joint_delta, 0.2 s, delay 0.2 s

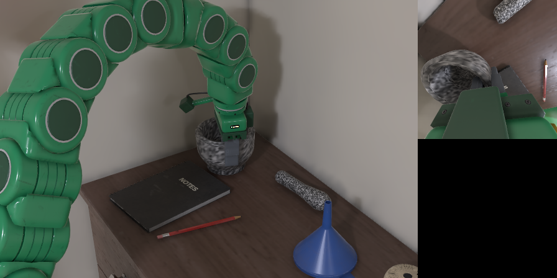R joints -13 11 -9 19 20 23 36, 638 277 57, 2 8 -100, -34 -94 -8, 20. Camera 1 -804 841, 41 76 -51, 87 -50 -4

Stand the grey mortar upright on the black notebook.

R500483503499500517502481
